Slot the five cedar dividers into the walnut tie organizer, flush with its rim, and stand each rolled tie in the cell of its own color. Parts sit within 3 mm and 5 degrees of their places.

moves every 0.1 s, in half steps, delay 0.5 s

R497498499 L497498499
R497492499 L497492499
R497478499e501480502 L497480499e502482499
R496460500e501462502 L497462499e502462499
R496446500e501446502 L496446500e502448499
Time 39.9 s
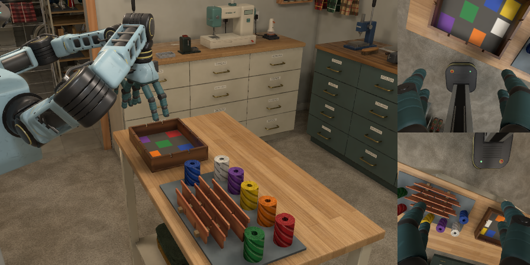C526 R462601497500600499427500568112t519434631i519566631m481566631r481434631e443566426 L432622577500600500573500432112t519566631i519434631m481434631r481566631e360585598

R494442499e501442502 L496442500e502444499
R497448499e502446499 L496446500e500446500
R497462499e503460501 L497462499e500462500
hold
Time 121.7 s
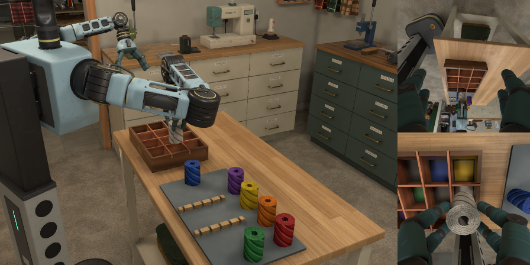C526 R479647572500600500540500408039t519473630i519528631m481527631r481473631e501601499 L427624669524588458587500549112t519566631i519434631m481434631r481566631e348586653

R497568499
R499580498
R499576498
R499564498
R499546498
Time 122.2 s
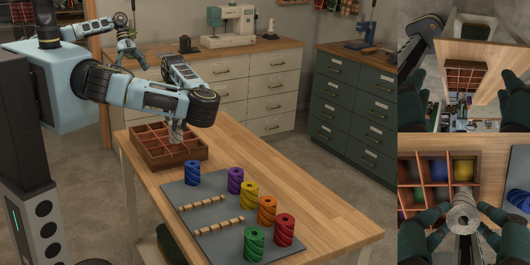C526 R479649572500600500540500408039t519473630i519528631m481527631r481473631e501602499 L427624669524588458587500549112t519566631i519434631m481434631r481566631e348586653

R498534497i501483496m501485496r501516496
R499520498
hold
hold
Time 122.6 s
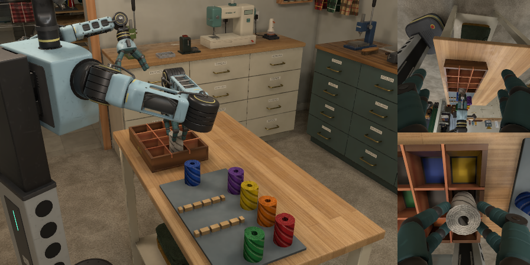C526 R479661572500600499540499408039t519473630i519528631m481527631r481473631e500607499 L427624669524588458587500549112t519566631i519434631m481434631r481566631e348586653

hold
hold
Rt500505499i501491498m501492498r501508498
Rt500499500i500500499m500499500r500499500
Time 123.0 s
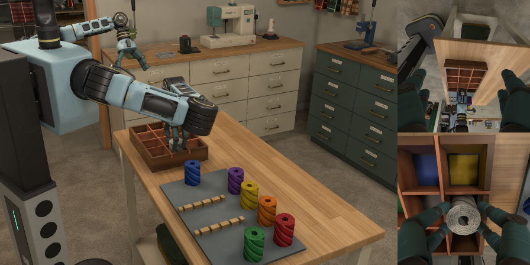C526 R479667572500600500540500408039t519473630i519528631m481527631r481473631e499608498 L427624669524588458587500549112t519566631i519434631m481434631r481566631e348586653

Rt500498500i500502500m500502500r500498500
Rt500496500i500504500m500504500r500496500
Rt500495500i500505500m500506500r500494500
Rt500494500i500505500m500506500r500494500
Rt500497500i500503500m500504500r500496500
Rt500499501r500499500
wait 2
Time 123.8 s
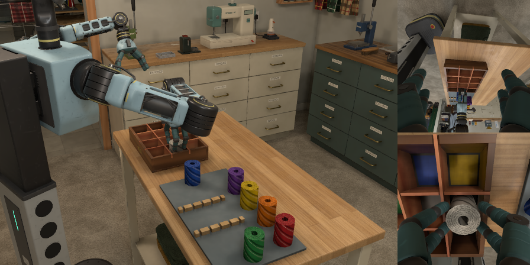C526 R479667572500600500540500408045t519469630i519531631m481530631r481470631e499608498 L427624669524588458587500549112t519566631i519434631m481434631r481566631e348586653

R499478498
R501456494e507476500
R516432480e509464480
R537424458
R564442429
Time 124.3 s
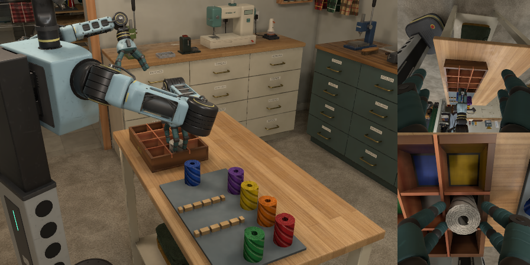C526 R479667572500600500540500408053t519465631i519534631m481534631r481465631e499608498 L427624669524588458587500549112t519566631i519434631m481434631r481566631e348586653

R585466406
R600486392
R604496387
R606498386
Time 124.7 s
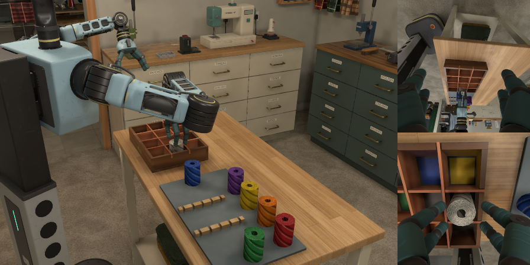C526 R483657568500600500540500408053t519465631i519534631m481534631r481465631e500603495 L427624669524588458587500549112t519566631i519434631m481434631r481566631e348586653

R606500386
R606498386
R604500387
R600498392
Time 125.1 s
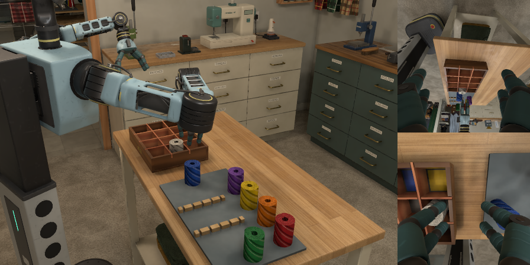C526 R497654553500600500540500408053t519465631i519534631m481534631r481465631e497595477 L427624669524588458587500549112t519566631i519434631m481434631r481566631e348586653

R591500400
R574504418
R553508441
R530508465
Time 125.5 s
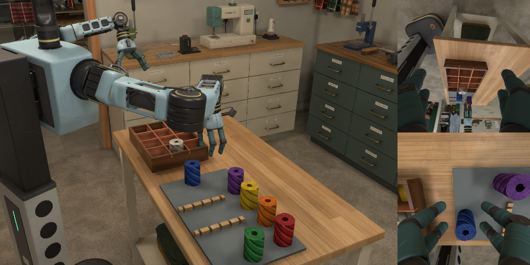C526 R515654534500600500540501408053t519465631i519534631m481534631r481465631e489588463 L427624669524588458587500549112t519566631i519434631m481434631r481566631e348586653

hold
hold
hold
hold
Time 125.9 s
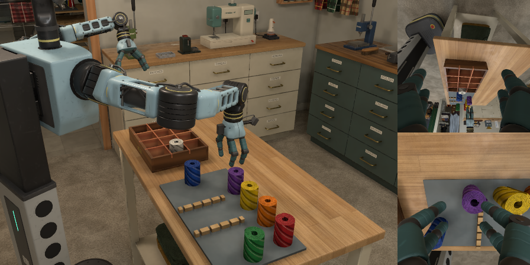C526 R528655520500600500540501408053t519465631i519534631m481534631r481466631e485584458 L427624669524588458587500549112t519566631i519434631m481434631r481566631e348586653

hold
hold
R497498502
hold
hold
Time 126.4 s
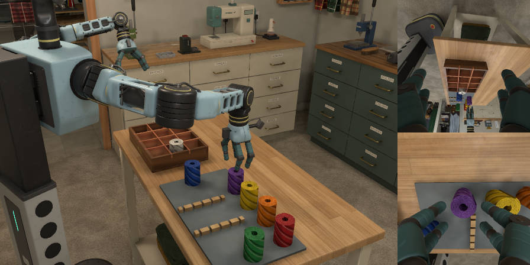C526 R530655518500600500540500408053t519465631i519534631m481534631r481466631e485584458 L427624669524588458587500549112t519566631i519434631m481434631r481566631e348586653

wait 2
R497514499t500498500i500502500m500502500r500498500
R498530501500498500500
R500546500
R500550500
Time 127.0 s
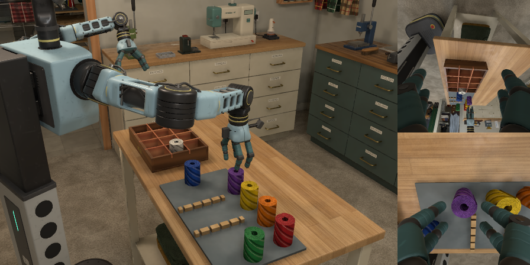C526 R530655518500600500540500408053t519465631i519534631m481534631r481466631e485584458 L427624669524588458587500549112t519566631i519434631m481434631r481566631e348586653

R497546499
R497538499
R496524498499500498500
hold
hold
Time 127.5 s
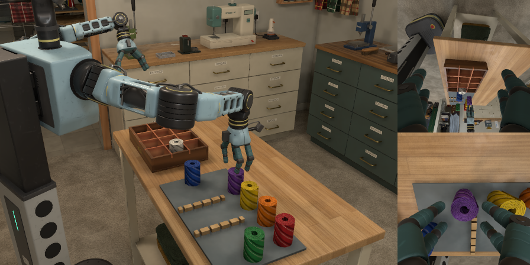C526 R530660519500600500541500409056t519464631i519536631m481536631r481464631e486586459 L427624669524588458587500549112t519566631i519434631m481434631r481566631e348586653

hold
hold
Rt499505500i500495500m500495500r500505500
hold
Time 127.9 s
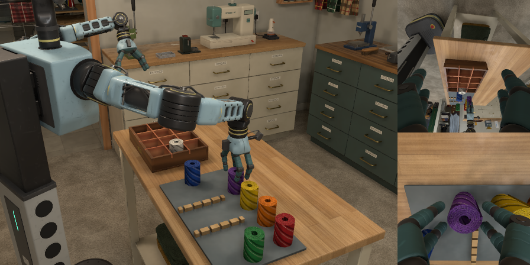C526 R530667518500600499541499409056t519464631i519536631m481536631r481464631e487587460 L427624669524588458587500549112t519566631i519434631m481434631r481566631e348586653

Rt500505500i500495500r500505500
Rt500505500i500495500m500495500r500505500
Rt500505500i500495500m500495500r500505500
Rt500505500i500495500r500505500
Rt500501500i500501500m500495500r500505500
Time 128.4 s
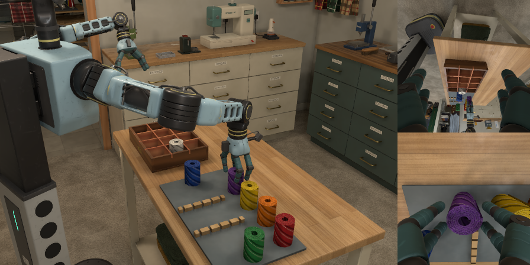C526 R530667518500600499541499409052t519466631i519534631m481534631r481466631e487587460 L427624669524588458587500549112t519566631i519434631m481434631r481566631e348586653

Rt500504499i500495499r500505499
Rt500508498i500488498m500489498r500511498
Rt500512496i500481495m500483495r500517495
R498490501t500508498i500487497m500488497r500511497
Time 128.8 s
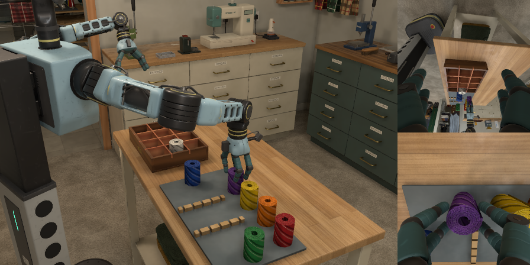C526 R530667518500600499541499409042t518471632i519530631m481529631r481471631e487587460 L427624669524588458587500549112t519566631i519434631m481434631r481566631e348586653

R498474501
R497450499
R499428498
R499420498
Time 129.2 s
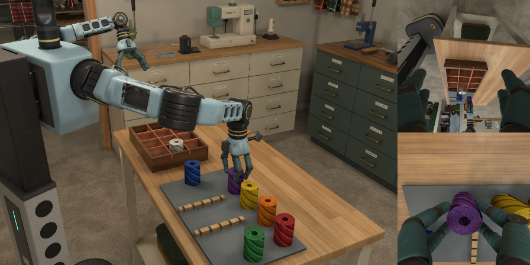C526 R530667518500600499541499409039t519473631i519529631m481528631r481473631e487587460 L427624669524588458587500549112t519566631i519434631m481434631r481566631e348586653

R497426499t500509498i500485496m500486496r500514496
R497446499t500510498i500483496m500485496r500515496
Rm500484496r500516496
hold
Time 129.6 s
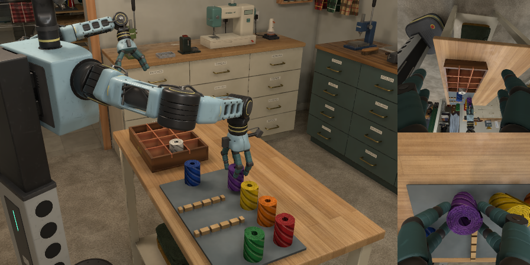C526 R530661518500600499541499409039t519473631i519529631m481528631r481473631e486585459 L427624669524588458587500549112t519566631i519434631m481434631r481566631e348586653

hold
R497498499
hold
R496494500
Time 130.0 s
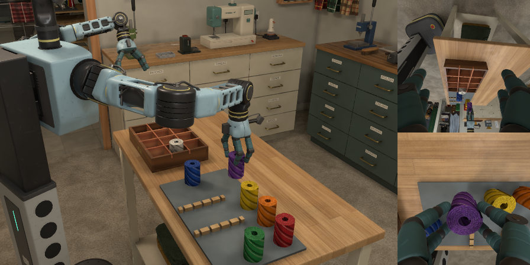C526 R530651518501600499541499409039t519473631i519528631m481527631r481473631e485583458 L427624669524588458587500549112t519566631i519434631m481434631r481566631e348586653

R492476505
R482458516
R453452546
R426458577
R400474603
R389486617
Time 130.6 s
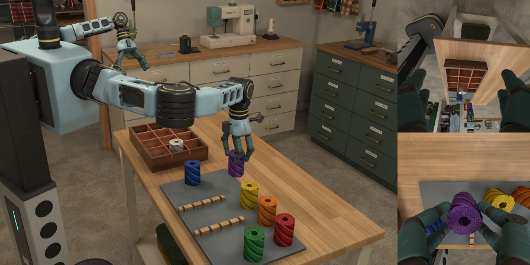C526 R530650518500600499541499409039t519473631i519528631m481527631r481473631e485583458 L427624669524588458587500549112t519566631i519434631m481434631r481566631e348586653

R382496621e552540571
R382498621
R382498621501500502500
R381498622
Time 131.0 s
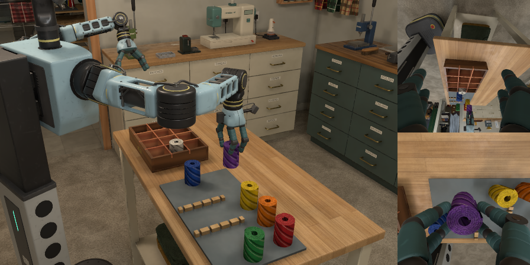C526 R522643527501600499541499409039t519473631i519528631m481527631r481473631e487585461 L427624669524588458587500549112t519566631i519434631m481434631r481566631e348586653

R381498622
R381500622
R381498622e515534656
R382498621
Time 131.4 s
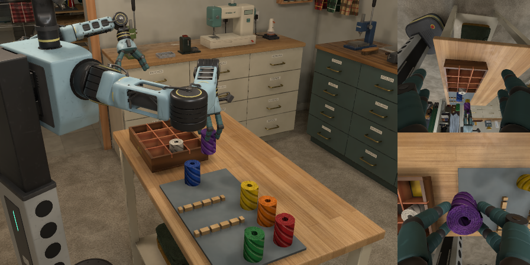C526 R504642547501600499541499409039t519473631i519528631m481527631r481473631e496592474 L427624669524588458587500549112t519566631i519434631m481434631r481566631e348586653

R381498619
R381500619e472498659
R381500619e459486656
R382500621503502501500
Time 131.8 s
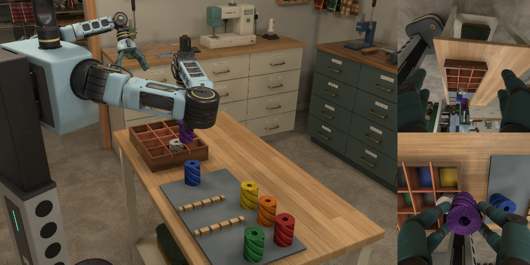C526 R484642568501600499541499409039t519473631i519528631m481527631r481473631e501600499 L427624669524588458587500549112t519566631i519434631m481434631r481566631e348586653

R386502616
R396508608
R418520584
R444530557
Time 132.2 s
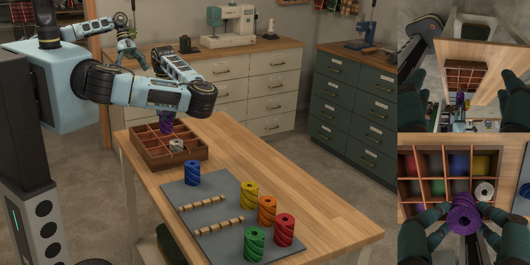C526 R465643588500600498541498409039t519473631i519528631m481527631r481473631e498600526 L427624669524588458587500549112t519566631i519434631m481434631r481566631e348586653

R472524527
R490514511
R500504500
Rt499506499i501488497m501489497r501511498
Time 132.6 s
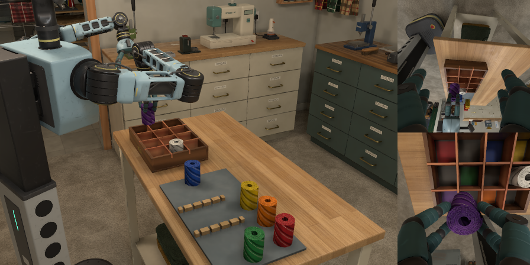C526 R446643608501600498540498408039t519473631i519528631m481527631r481473631e486599547 L426624669524588458587500549112t519566631i519434631m481434631r481566631e348586653

Ri501488497m501489497r501511498
Ri501488497m501489497r501511498
Ri501488497m501489497r501511497
hold
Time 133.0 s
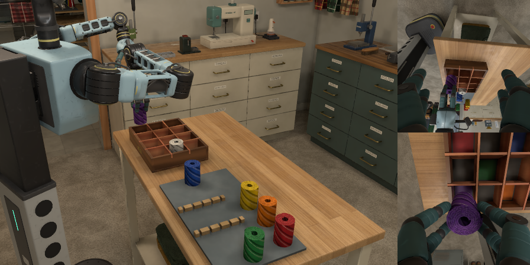C526 R441647614500600499540499408039t519473631i519528631m481527631r481473631e482600551 L426624669524588458587500549112t519566631i519434631m481434631r481566631e348586653

hold
hold
R502498496
hold
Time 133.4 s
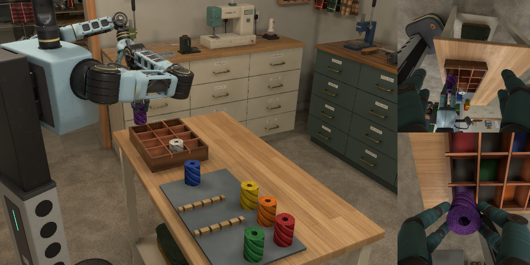C526 R441647614500600500540499408039t518472631i519528631m481527631r481472631e483600551 L426624669524588458587500549112t519566631i519434631m481434631r481566631e348586653

hold
R501500494
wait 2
R501498497
R501510497
R501530497
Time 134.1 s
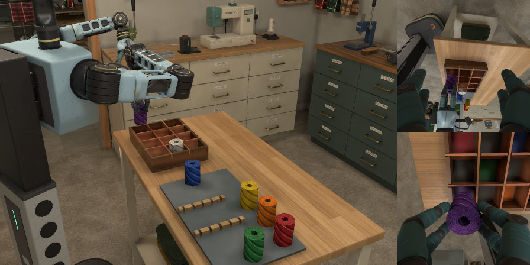C526 R442647614500600500540500408039t518472631i519528631m481527631r481472631e483600550 L426624669524588458587500549112t519566631i519434631m481434631r481566631e348586653

R501556497
R501576497
R501580497
R501572497t500509498i501486497m501487497r501514497
R498558497t500510498i501484496m501485496r501516496
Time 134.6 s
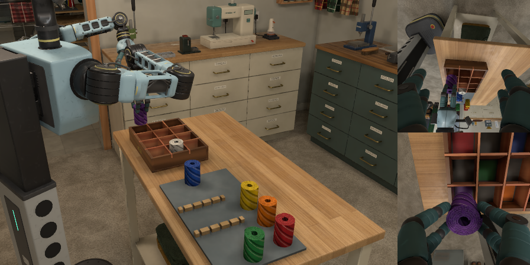C526 R442648613500600500540500408039t518472631i519528631m481527631r481472631e483601550 L426624669524588458587500549112t519566631i519434631m481434631r481566631e348586653

R498544497i501483496m501484496r501516496
R500528496m501484496r501516496
R501514497t500508498i501486496m501487496r501513496
Rt500507498i501488497m501489497r501511497
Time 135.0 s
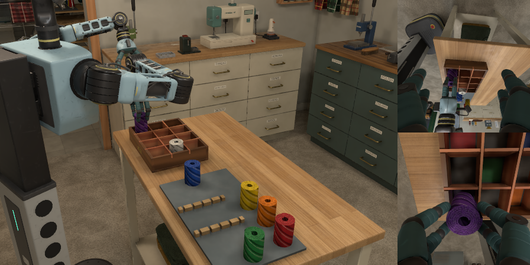C526 R442660613500600499540499408039t518472631i519528631m481527631r481472631e482606549 L426624669524588458587500549112t519566631i519434631m481434631r481566631e348586653

hold
Rt500508498i501487497m501488497r501513497
Rt500509498i501485496m501486496r501515496
Rt500507498i500488497m500489497r500512497
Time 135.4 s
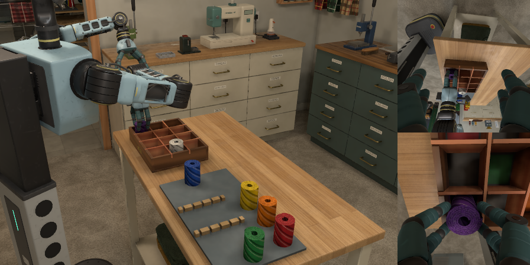C526 R442668613500600499540499408039t519473631i519528631m481527631r481473631e481609549 L426624669524588458587500549112t519566631i519434631m481434631r481566631e348586653

Rt500502499i500496499m500496499r500504499
Rt500499500i500501500m500501500r500499500
Rt500497500i500503500m500503500r500497500
Rt500495500i500505500m500505500r500495500
Rt500494500i500506500m500506500r500494500
Ri500504500
Rr500498500
hold
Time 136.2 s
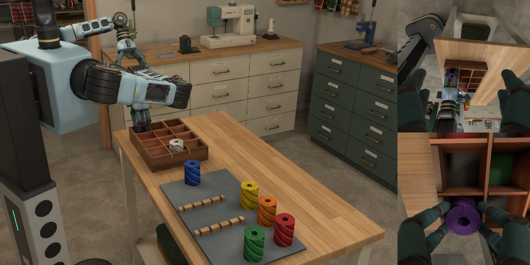C526 R442668613500600499540499408043t519471631i519530631m481529630r481471631e481609549 L426624669524588458587500549112t519566631i519434631m481434631r481566631e348586653

Rt500500501m500501501
hold
hold
R501476497
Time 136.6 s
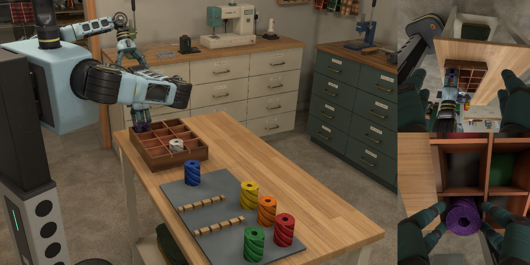C526 R442668613500600500540499408053t519465631i519534631m481535631r481466631e481609549 L426624669524588458587500549112t519566631i519434631m481434631r481566631e348586653

R503452493
R521428473
R543422445
R572442412
R592466388
R603488374
R606498367
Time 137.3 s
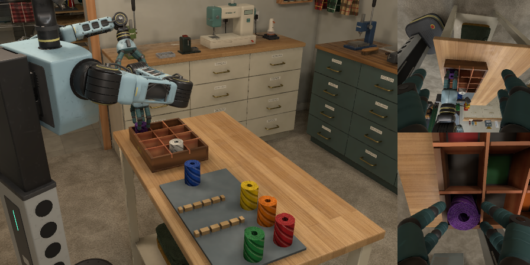C526 R442662613500600500540500408053t519465632i519534631m481535631r481466631e483606548 L426624669524588458587500549112t519566631i519434631m481434631r481566631e348586653

R606500367
R607500369
R607500369
R607500366
